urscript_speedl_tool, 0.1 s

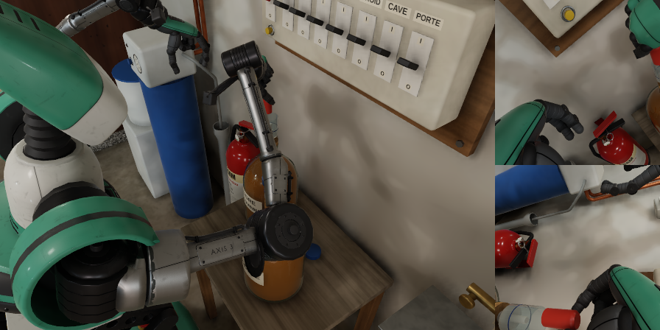R 26 491 789, 52 82 21, -37 0 93, 8, tips 15 31 124, 16 64 125, 7 45 64, -10 42 57, -22 41 52. L -171 447 888, -1 100 0, -85 -1 -53, 60, tips 15 -9 124, 24 -84 125, 6 -85 125, -10 -40 66, -21 -39 59. Base. Camera 935, -3 67 74, 100 5 0

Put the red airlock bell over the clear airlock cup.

speedl(in_tool([0.011, -0.025, 0.040, -0.07, 0.01, 0.04]), a=5) # right
rq_move(255) # right
set_thumb([0.000, 0.000, 0.000]) # right
set_index([0.000, 0.000, 0.000]) # right
set_middle([0.000, 0.000, 0.000]) # right
set_ring([0.000, 0.000, 0.000]) # right
set_little([0.000, 0.000, 0.000]) # right
speedl(in_tool([0.000, 0.000, 0.000, 0.00, 0.00, 0.00]), a=5) # left
rq_move(94) # left
set_thumb([0.000, 0.000, 0.000]) # left
set_index([0.000, 0.000, 0.000]) # left
set_middle([0.000, 0.000, 0.000]) # left
set_ring([0.000, 0.000, 0.000]) # left
set_little([0.000, 0.000, 0.000]) # left
set_base([0.000, 0.000, 0.00])
